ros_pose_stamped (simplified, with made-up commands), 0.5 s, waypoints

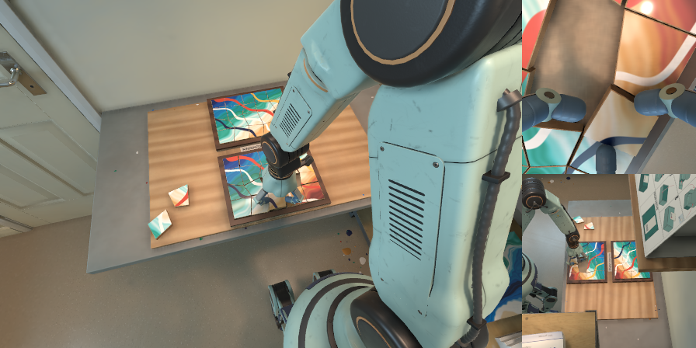R 307 83 39, 1 0 -100, -98 19 -1, 46, tips 0 -29 135, 29 14 137, -29 14 137. Base. Camera 37 195 685, 47 -11 -87, -23 -97 0
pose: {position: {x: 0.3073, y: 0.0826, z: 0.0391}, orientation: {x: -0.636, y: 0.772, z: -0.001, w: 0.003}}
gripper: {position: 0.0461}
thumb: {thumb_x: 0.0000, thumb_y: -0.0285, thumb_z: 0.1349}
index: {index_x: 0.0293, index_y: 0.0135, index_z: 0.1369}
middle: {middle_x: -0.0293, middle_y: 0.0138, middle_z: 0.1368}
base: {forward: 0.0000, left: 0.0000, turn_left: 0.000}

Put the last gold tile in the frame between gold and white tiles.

pose: {position: {x: 0.3073, y: 0.0826, z: 0.0373}, orientation: {x: -0.636, y: 0.772, z: -0.001, w: 0.003}}
gripper: {position: 0.0463}
thumb: {thumb_x: 0.0000, thumb_y: -0.0337, thumb_z: 0.1371}
index: {index_x: 0.0283, index_y: 0.0165, index_z: 0.1368}
middle: {middle_x: -0.0283, middle_y: 0.0163, middle_z: 0.1368}
base: {forward: 0.0002, left: 0.0002, turn_left: 0.000}
